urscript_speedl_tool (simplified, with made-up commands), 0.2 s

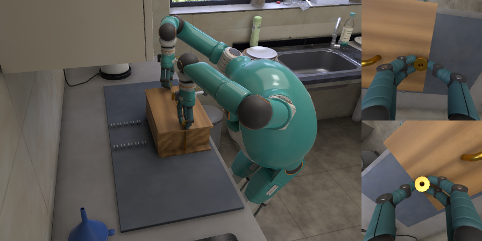R -40 675 1261, 2 100 -1, -29 -1 -96, 18, tips 0 -19 144, 12 20 146, -12 12 144. L 33 675 966, -1 100 0, 30 0 -95, 21, tips 0 19 145, 12 -19 146, -12 -19 147. Base. Camera 828, 1 57 82, 100 -2 0

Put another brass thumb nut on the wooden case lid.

right: speedl(in_tool([0.000, 0.000, 0.000, 0.05, 0.35, 0.00]), a=5)
right: rq_move(248)
right: set_thumb([0.000, 0.000, 0.000])
right: set_index([0.000, 0.000, 0.000])
right: set_middle([0.000, 0.000, 0.000])
left: speedl(in_tool([0.000, 0.000, 0.000, 0.00, 0.00, 0.00]), a=5)
left: rq_move(243)
left: set_thumb([0.000, 0.000, 0.000])
left: set_index([0.000, 0.000, 0.000])
left: set_middle([0.000, 0.000, 0.000])
set_base([0.000, 0.000, 0.00])
